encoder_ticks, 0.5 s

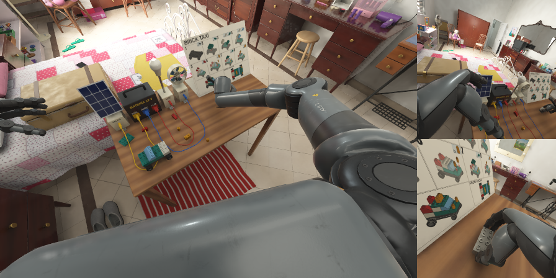R joints 64 39 -94 64 39 -57 134, 734 -251 22, 26 14 -96, 50 -87 1, 57, tips 16 11 124, 27 85 125, 6 84 124, -13 41 60. L joints -67 85 45 110 -22 30 167, 468 389 324, 24 -77 -59, -95 -31 1, 96, tips 17 13 122, 29 -106 123, 6 -107 125, -18 -107 121. Torso joints 680. Camera 115 -15 638, 49 -11 -86, -22 -97 0
2775,2497,973,2779,2487,1394,3567,57,16,11,124,27,85,125,6,84,124,-13,41,60,1283,3018,2559,3298,1797,2388,3953,96,17,13,122,29,-106,123,6,-107,125,-18,-107,121,680

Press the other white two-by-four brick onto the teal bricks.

2795,2579,984,2923,2452,1370,3620,42,21,56,111,25,61,122,6,60,118,-13,42,57,1283,3017,2559,3300,1797,2387,3952,96,17,13,122,29,-106,124,6,-107,125,-18,-107,121,680
